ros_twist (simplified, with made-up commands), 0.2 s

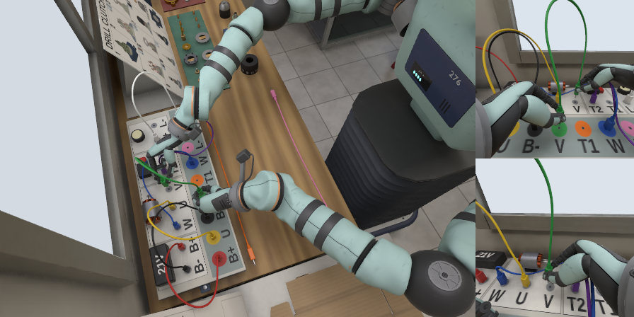R 754 -37 86, 18 68 -71, 97 -25 0, 1, tips 14 30 105, 14 50 106, 6 37 54. L 676 23 87, 25 -66 -71, -94 -35 0, 1, tips 13 -30 105, 13 -50 106, 6 -37 54. Base. Camera 649 290 746, -11 -44 -89, -95 30 -3

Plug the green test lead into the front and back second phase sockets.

right_twist: {linear: {x: -0.006, y: -0.005, z: 0.000}, angular: {x: 0.00, y: 0.00, z: 0.00}}
right_gripper: {position: 0.000}
right_thumb: {thumb_x: 0.000, thumb_y: 0.000, thumb_z: 0.000}
right_index: {index_x: 0.000, index_y: 0.000, index_z: 0.000}
right_middle: {middle_x: 0.000, middle_y: 0.000, middle_z: 0.000}
left_twist: {linear: {x: 0.000, y: 0.000, z: 0.000}, angular: {x: 0.00, y: 0.00, z: 0.00}}
left_gripper: {position: 0.000}
left_thumb: {thumb_x: 0.000, thumb_y: 0.000, thumb_z: 0.000}
left_index: {index_x: 0.000, index_y: 0.000, index_z: 0.000}
left_middle: {middle_x: 0.000, middle_y: 0.000, middle_z: 0.000}
cmd_vel: {linear: {x: 0.000, y: 0.000}, angular: {z: 0.00}}
